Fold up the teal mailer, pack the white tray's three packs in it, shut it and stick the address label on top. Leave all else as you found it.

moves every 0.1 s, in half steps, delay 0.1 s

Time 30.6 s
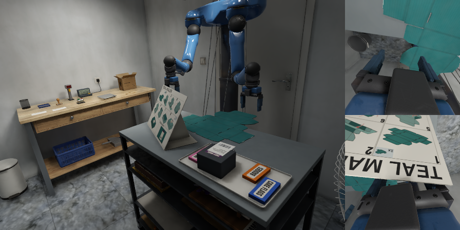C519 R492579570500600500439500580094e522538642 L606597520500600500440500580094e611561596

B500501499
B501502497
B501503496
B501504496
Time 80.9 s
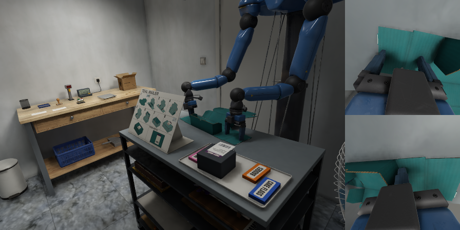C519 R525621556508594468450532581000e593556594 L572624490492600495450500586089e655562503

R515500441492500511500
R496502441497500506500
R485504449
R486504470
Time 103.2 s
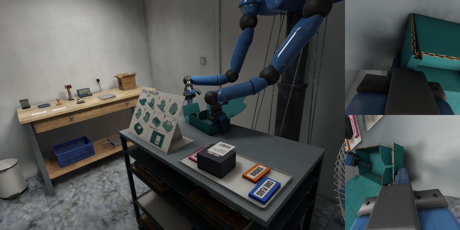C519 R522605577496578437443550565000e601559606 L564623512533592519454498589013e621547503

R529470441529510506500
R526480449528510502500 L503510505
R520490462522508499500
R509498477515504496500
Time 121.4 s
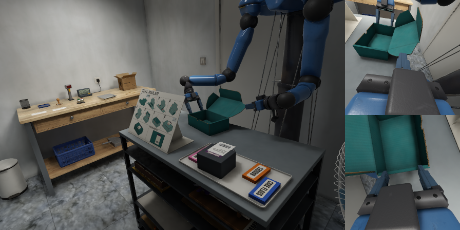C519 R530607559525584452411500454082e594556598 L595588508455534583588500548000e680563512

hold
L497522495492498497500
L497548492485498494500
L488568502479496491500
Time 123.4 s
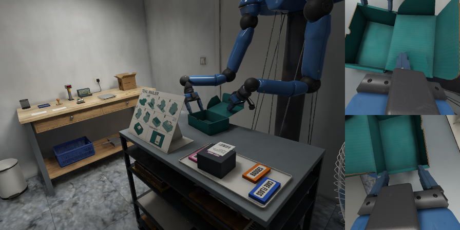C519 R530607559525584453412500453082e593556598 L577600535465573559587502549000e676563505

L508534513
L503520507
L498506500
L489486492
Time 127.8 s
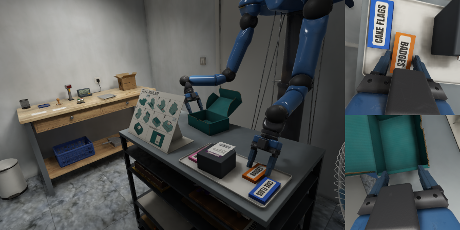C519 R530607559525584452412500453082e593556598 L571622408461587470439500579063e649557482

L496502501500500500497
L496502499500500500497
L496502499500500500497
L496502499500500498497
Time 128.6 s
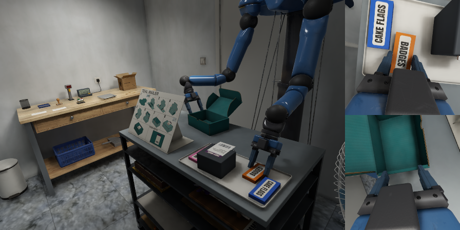C519 R530607559525584452412500453082e593556598 L571622408461587470439500579053e649557482

L496502499500500500497
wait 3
L498500502500500498497
L501490504
L505478507
L507460505
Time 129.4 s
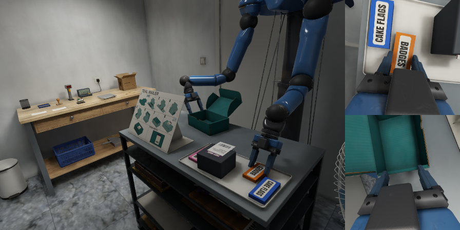C519 R530607559525584452412500453082e593556598 L571621408461587470439500579053e649557482

L508440501
L498422502
L486416510500502500500
L474434541500514500500
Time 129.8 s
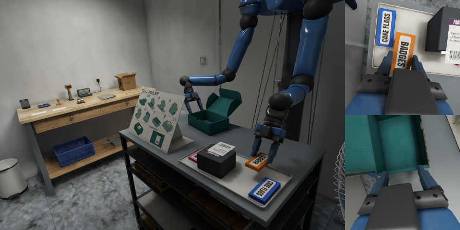C519 R530607559525584452412500453082e593556598 L573607409461587470439500579053e652558484

L465458578500528500500
L462482610500544500500
L461496628500554500500
L463504632502556498500
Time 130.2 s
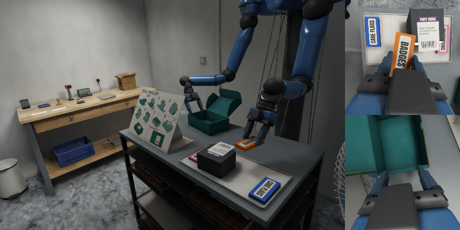C519 R530607559525584452412500453082e593556598 L568596425455587478456500590053e653560489

L465506630502558498500
L465506628500556500500
L465506630500556500500
L467504631502556500500
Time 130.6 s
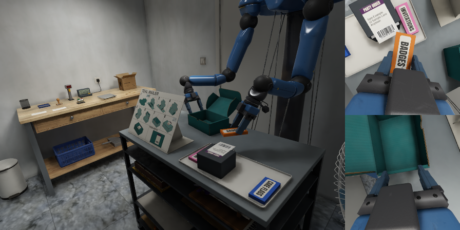C519 R530607559525584452412500453082e593556598 L561597454451587498497500600053e656561496

L467506629502556500500
L469506629502556500500
L469504629502556498500
L469504629502556498500
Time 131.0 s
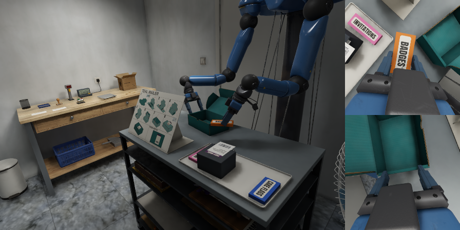C519 R530607559525584452412500453082e593556598 L555597483454587519539500592053e655561499

L469504629502556500500
L472506627502556500500
L472504623502554500500
L476504600500544500500
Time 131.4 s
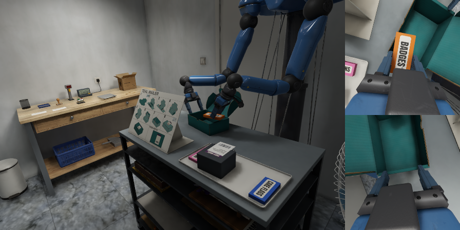C519 R530607559525584452412500453082e593556598 L550598511467587537574500568053e647559501

L482504570500532500500
L489502537502518500500
hold
hold
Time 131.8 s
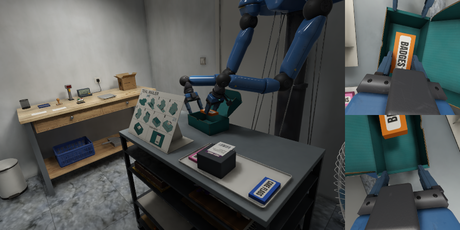C519 R530607559526584452412500453082e593556598 L547598527477587544588500547053e639557504

hold
hold
hold
L496504499
hold
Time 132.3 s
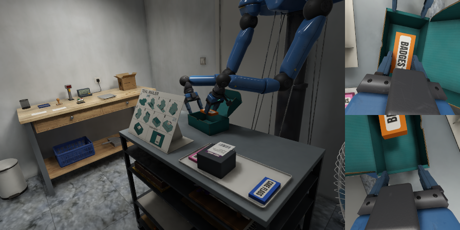C519 R530607559525584452412500453082e593556598 L547598527476586544588500547053e639557504

L494504499
hold
hold
hold
L493518507
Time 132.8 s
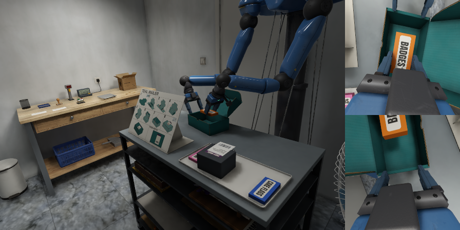C519 R530607559525584452412500453082e593556598 L547598527476586544588500547053e639557504

L490538513
L485556518
L485570520
L488576514
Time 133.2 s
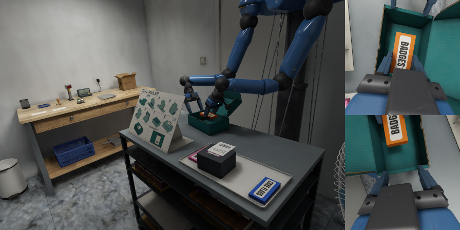C519 R530607559525584452411500453082e593556598 L545605530477586545588500547053e638557505

L493572507
L495554503
L496536501500498500515
L496518499
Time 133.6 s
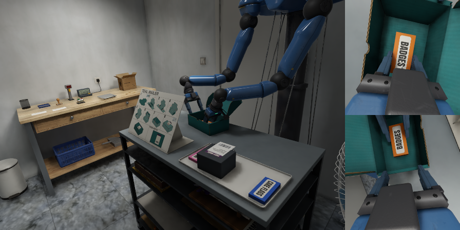C519 R530607559525584452412500453082e593556598 L544620532477586545588500547053e636556505

hold
hold
hold
L496504499
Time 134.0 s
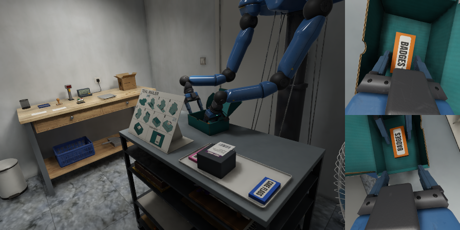C519 R530607559525584452411500453082e593556598 L544622532476586544588500548068e636556505

hold
hold
hold
hold
L496498499
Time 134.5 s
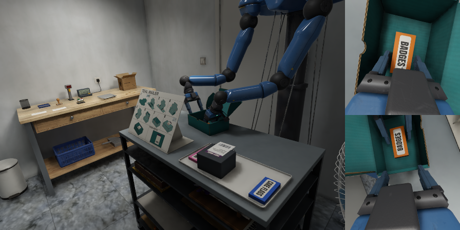C519 R530607559525584452411500453082e593556598 L544622532476586544588500548068e636556505

L496482497
L497464495
L499438492
L502420486
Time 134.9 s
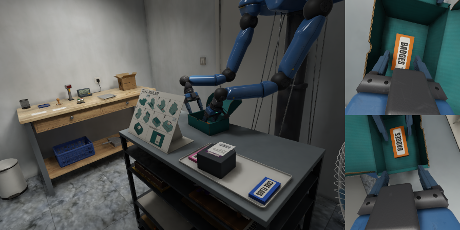C519 R530607559525584452411500453082e593556598 L544616532476586544588500548068e637556505

L503422476500494498500
L499434462500482498500
L492458442500460498500
L487482425500442498500
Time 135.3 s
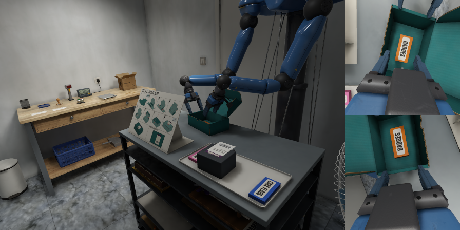C519 R530607559525584452411500453082e593556598 L545599525472587541582500557068e640557504

L483496419500434500500
L481500420498432500500
L483502421498432498500
L485502419500434498503
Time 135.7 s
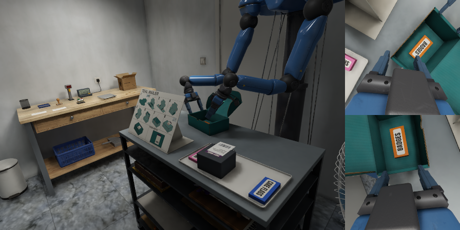C519 R530607559525584452411500453082e593556598 L543597507456587522544500590068e646559502

L485502419500434500500
L485502419498432500500
L487502419498432500500
L488502417500432500500
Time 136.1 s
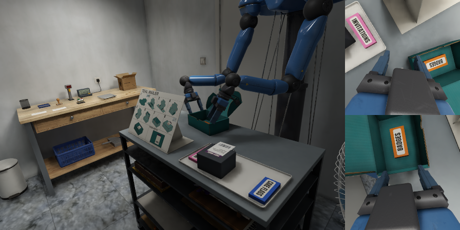C519 R530607559525584452411500453082e593556598 L541597489451587497494500600071e647560502

L489506411500428500500
L489512409498428498500
L487520425498446498500
L486530445500466500500
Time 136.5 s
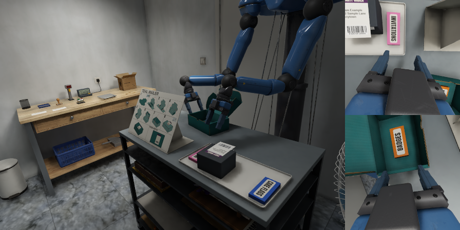C519 R530607559525584452411500453082e593556598 L539598470459587473445500584071e642558500

L485540462500484500500
L486542474
L490526486
L494510497500500500500
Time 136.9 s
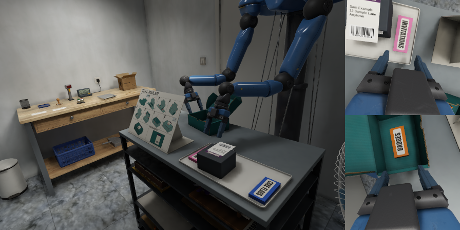C519 R530607559525584452411500453082e593556598 L537606462462587468436500577071e637556498

L496504501
hold
L494504499500500500497
L489512492
L482522485
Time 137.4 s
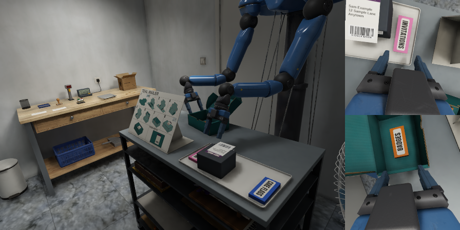C519 R530607559525584452411500453082e593556598 L537607462462587468436500577071e637556497

L475536478
L470544471
L470544471500500500497
L473540476
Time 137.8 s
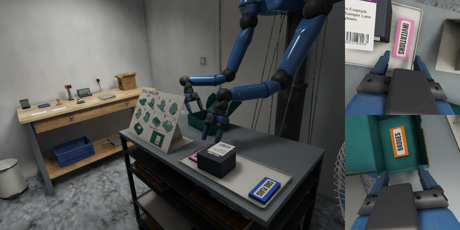C519 R530607559525584452411500453082e593556598 L532614457462587468436500577068e631553495

L478536483500500500496
L484528488
L489516494500500500497
hold
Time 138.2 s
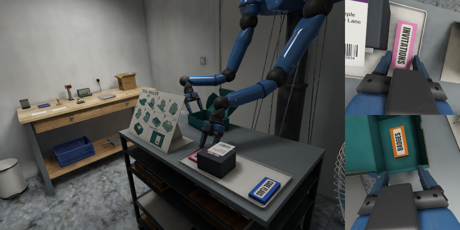C519 R530607559525584452411500453082e593556598 L528621453462587468436500577061e624548492

L496502499500500498497
hold
L496504499500500500497
hold
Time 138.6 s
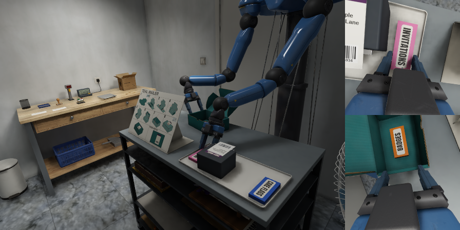C519 R530607559525584452411500453082e593556598 L528621453462587468436500577055e623548492

L496504499500500500497
hold
hold
L496504499500500498497
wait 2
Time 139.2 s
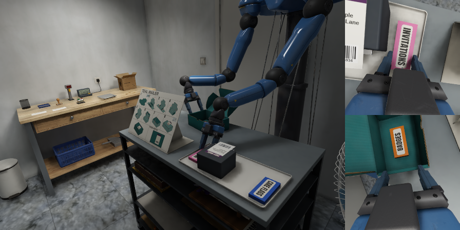C519 R530607559525584452411500453082e593556598 L528621453462587468436500577053e623548492

hold
L498502500
L501494504
L503480507
L503460510
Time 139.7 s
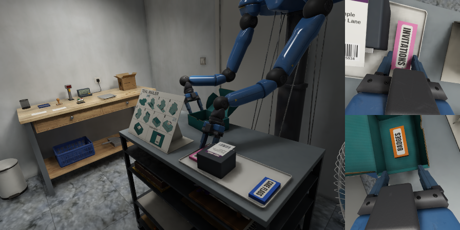C519 R530607559525584452411500453082e593556598 L529620454462587468436500577053e624548492

L500442514
L491426517
L485420520500502500500
L489434531500512500500
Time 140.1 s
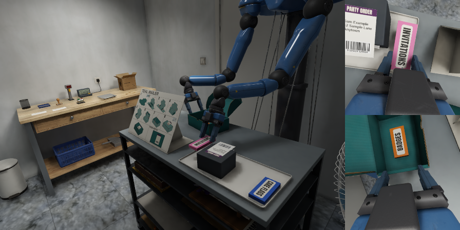C519 R530607559525584452411500453082e593556598 L529605457462587468436500577053e628551494

L497458546500526500500
L506480572500548500500
L511492593500566500500
L517500595500568498500
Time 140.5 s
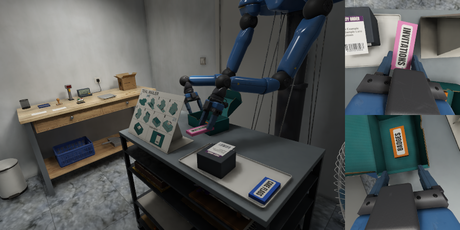C519 R530607559525584452411500453082e593556598 L530597470454587480460500592053e633554497

L515504589500566500500
L515506589500566500500
L518506587500566498500
L518506587502564498500
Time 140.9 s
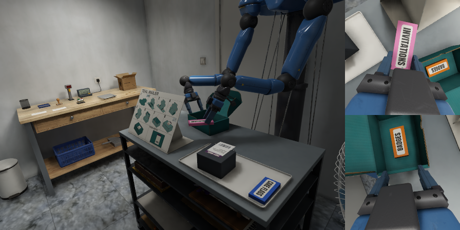C519 R530607559525584452411500453082e593556598 L535597490451587505510501599053e641557500

L520506588502564500500
L520506586502566500500
L520506586500564500500
L522504586500564500500
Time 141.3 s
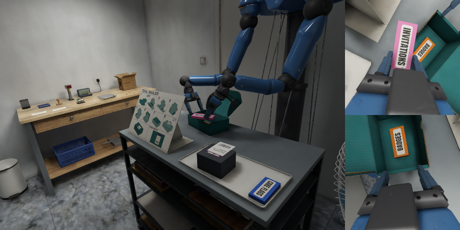C519 R530607559525584452411500453082e593556598 L540597510459587528557500582053e643558502

L523504582502562498500
L517504565502550498500
L512502546500536500500
L505502523500520500500
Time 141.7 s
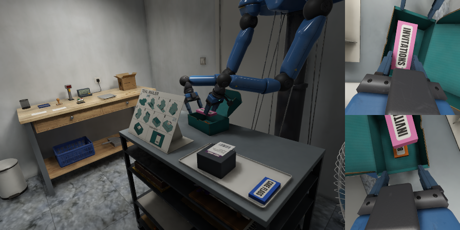C519 R530607559525584452411500453082e593556598 L546598526474587543585500552053e640557504

L497502506
hold
hold
L493518505
L490534511
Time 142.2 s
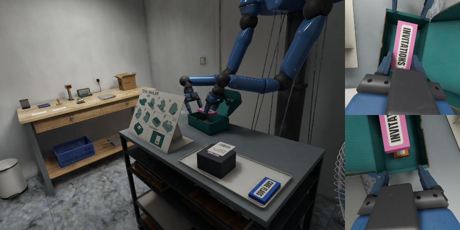C519 R530607559525584452411500453082e593556598 L546598528476587544588500547053e639557504

L488552514
L488564516
L490564513
L493558507
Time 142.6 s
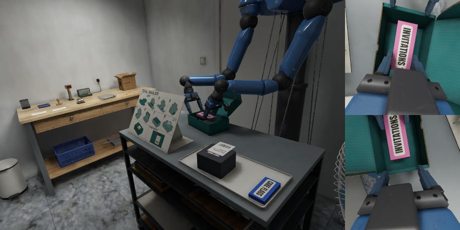C519 R530607559525584452411500453082e593556598 L545606531477587544588500547053e638556505

L493546503
L496530501500500500515
L496516499
hold
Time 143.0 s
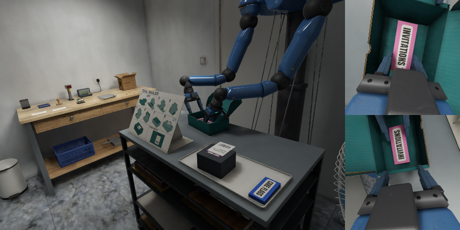C519 R530607559525584452411500453082e593556598 L544618532476587544588500547053e637556505

hold
hold
hold
hold
hold
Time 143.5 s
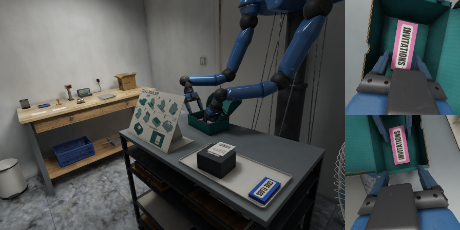C519 R530607559525584452411500453082e593556598 L544619532476587544588500547068e637556505

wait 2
L496498499
L496484497
L499466496
L502440488
L505422479500498498500
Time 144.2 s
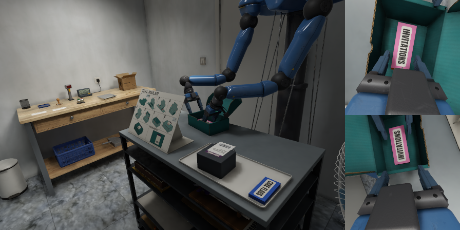C519 R530607559525584452411500453082e593556598 L545614532476587544588500547068e638556505

L509428455500490498500
L512446429500480498500
L516472401500468498500
L517492383500458500500
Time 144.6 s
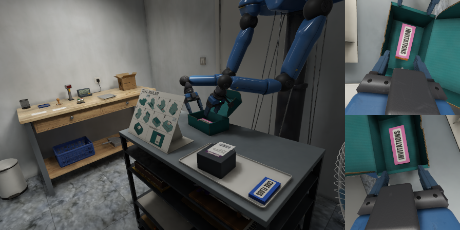C519 R530607559526584452411500453082e593556598 L548599522473587542584500554068e642558503

L518500375500454500500
L518500375500452498500
L516500373498452498500
L516500373498452500500
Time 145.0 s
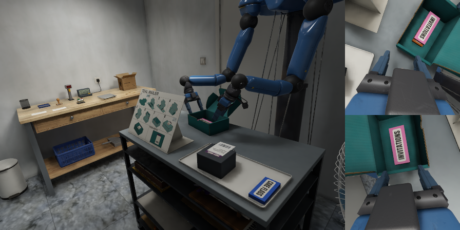C519 R530607559525584452411500453082e593556598 L552597495461587531561499579068e650560499

L518500373500452500500
L520500374500452500500
L518500373498454498500
L521500372498454498500
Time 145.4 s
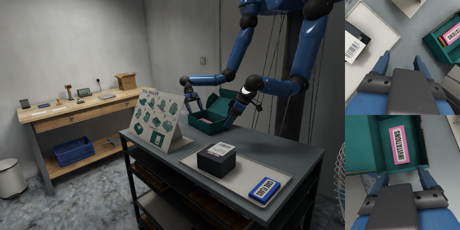C519 R530607559525584452411500453082e593556598 L558596467452586515529499596068e654561496

L521500372498452500500
L520498374498452500503
L520498374498452498500
L523500372498452498500
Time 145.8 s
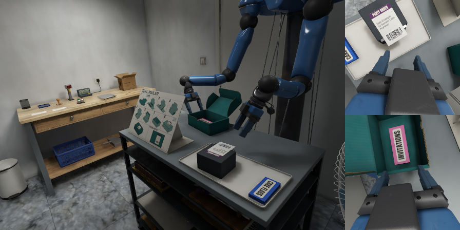C519 R530607559525584452411500454082e593556598 L563595439450587497493499600068e653560490

L523498372498452500500
L523498372498454500500
L524502372500454500500
L524510376500456498500
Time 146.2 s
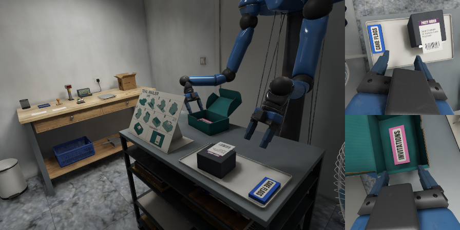C519 R530607559525584452411500454082e593556598 L569594411455587479458500591071e649557481

L519528400498466498500
L510546429498478500500
L504552456
L499548476
